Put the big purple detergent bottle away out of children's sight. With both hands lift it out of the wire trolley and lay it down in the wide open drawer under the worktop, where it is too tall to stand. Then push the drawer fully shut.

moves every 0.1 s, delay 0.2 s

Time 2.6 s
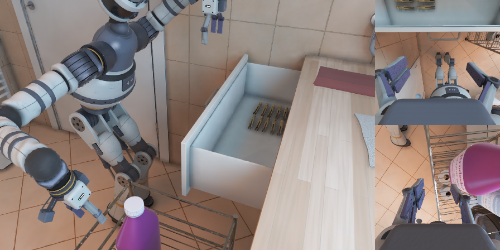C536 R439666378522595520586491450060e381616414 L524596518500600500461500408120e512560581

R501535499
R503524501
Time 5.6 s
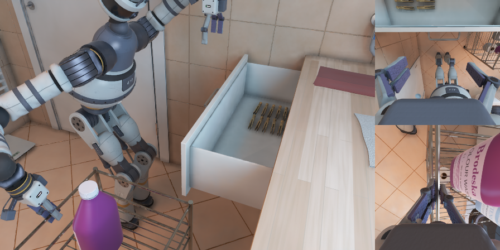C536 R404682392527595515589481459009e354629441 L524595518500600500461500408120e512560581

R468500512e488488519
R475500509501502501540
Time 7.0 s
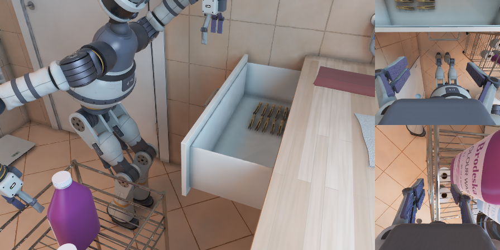C536 R386682399527595516589482457060e347626453 L524595518500600500461500408120e512561581

R498493499500500500540 L488515484493510502500
R498490498500500500540 L483522477490514503500
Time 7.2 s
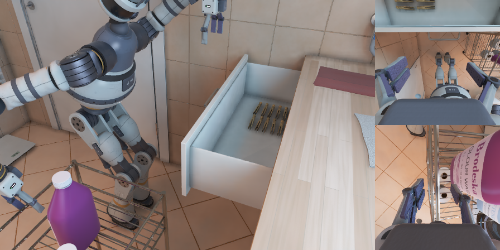C536 R386682399527595516589482457060e347626453 L524595518500600500461500408120e512561581

R499488497500500500540 L481523474488515503500
R499488497500500500540 L479524472487516503500
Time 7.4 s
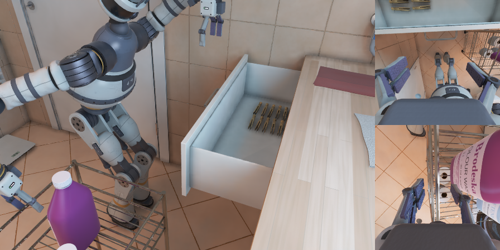C536 R385680399527595516589482457060e347625453 L522598515499600496455496411120e513562581

R500488497500500500540 L478524471487517503500e513517499
R501489497501501498524e499490496 L478525471487517503500e514520497
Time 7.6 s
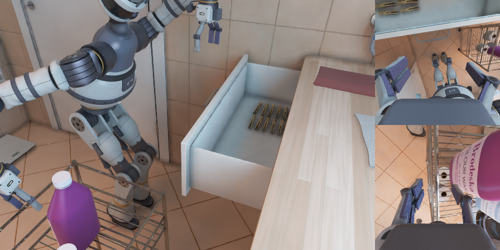C536 R385678398527595516589482457073e347624453 L519603511496599489446489416113e514564581

R503489496502501496500e500488494 L477525471487517503500
R503490496503501496500 L477525471486516503500
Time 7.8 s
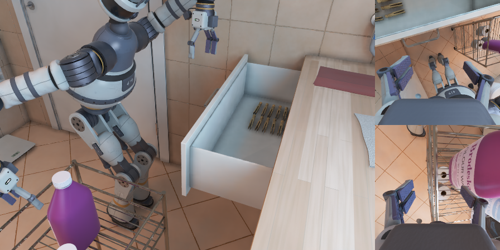C536 R385676398527595516589482457104e346623452 L515607505493598482438482424110e517567581

R504489495503501496500 L476523471486516502500
R506489495502501497500 L476523471486516502500
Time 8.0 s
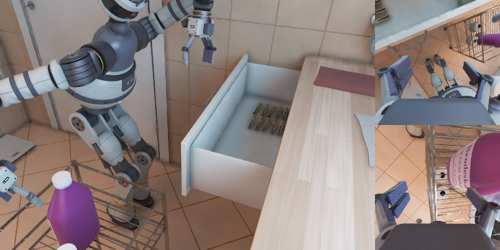C536 R385674397529594517588481456120e346620451 L510612499489596475430475433110e519570580

R507490495502500496500 L475524472486516502500
R508491495503500497500 L475524471485516502500e511526489
